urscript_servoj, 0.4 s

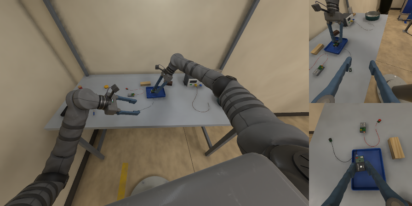R joints 75 33 -75 54 133 -91 134, 685 -202 55, 3 54 -84, 100 -5 0, 28. L joints 31 19 -27 117 -147 104 -71, 486 -18 132, 16 -77 -62, -98 -5 -20, 60. Camera 96 -22 576, 65 -18 -74, -27 -96 0
servoj([1.3006, 0.5770, -1.3067, 0.9345, 2.3289, -1.5847, 2.3417]) # right
rq_move(196) # right
servoj([0.5445, 0.3259, -0.4662, 2.0480, -2.5651, 1.8067, -1.2378]) # left
rq_move(132) # left

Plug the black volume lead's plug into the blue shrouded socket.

servoj([1.3064, 0.5430, -1.3141, 0.8782, 2.3049, -1.5776, 2.3404]) # right
rq_move(255) # right
servoj([0.5440, 0.3261, -0.4653, 2.0461, -2.5622, 1.8058, -1.2408]) # left
